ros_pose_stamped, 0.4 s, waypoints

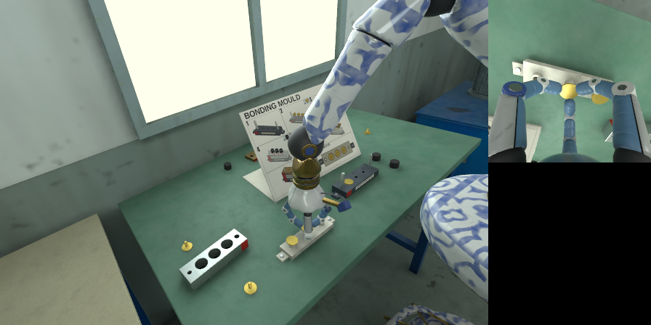R 371 310 856, -1 -1 -100, 16 99 -1, 24, tips 0 -21 133, 17 9 132, -17 10 133. Base. Camera 3 649 1375, 76 -39 -52, -51 -85 -12
pose: {position: {x: 0.3708, y: 0.3102, z: 0.8559}, orientation: {x: -0.079, y: -0.997, z: 0.004, w: 0.004}}
gripper: {position: 0.0237}
thumb: {thumb_x: 0.0000, thumb_y: -0.0213, thumb_z: 0.1329}
index: {index_x: 0.0167, index_y: 0.0092, index_z: 0.1324}
middle: {middle_x: -0.0165, middle_y: 0.0096, middle_z: 0.1327}
base: {forward: 0.0000, left: 0.0000, turn_left: 0.000}

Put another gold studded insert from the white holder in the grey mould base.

pose: {position: {x: 0.3721, y: 0.3045, z: 0.8905}, orientation: {x: -0.080, y: -0.997, z: 0.004, w: 0.004}}
gripper: {position: 0.0089}
thumb: {thumb_x: 0.0000, thumb_y: -0.0158, thumb_z: 0.1297}
index: {index_x: 0.0088, index_y: 0.0053, index_z: 0.1274}
middle: {middle_x: -0.0074, middle_y: 0.0038, middle_z: 0.1267}
